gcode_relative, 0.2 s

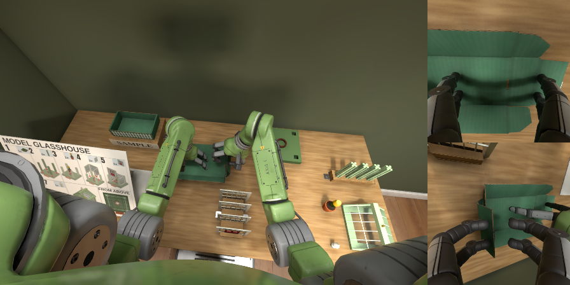R 425 14 865, -2 36 -93, -6 93 36, 30, tips 18 -23 131, 18 23 131, -18 23 131, -18 -23 130. L 422 163 793, 1 0 -100, -6 100 0, 126, tips 19 74 146, 18 -76 146, -18 -75 146, -18 75 146. Base. Head 8 60. Camera 95 9 1562, 50 7 -87, 14 -99 0

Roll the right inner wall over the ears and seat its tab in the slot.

T1 G91 G1 X1.5 Y-21.0 Z16.4 A-2.1 B0.1 C0.0 S30.2
T2 G91 G1 X0.0 Y0.0 Z0.0 A0.0 B0.0 C0.0 S118.6
T2 M100 (index) 0.0 1.1 0.4
T2 M100 (ring) 0.0 -1.0 0.2
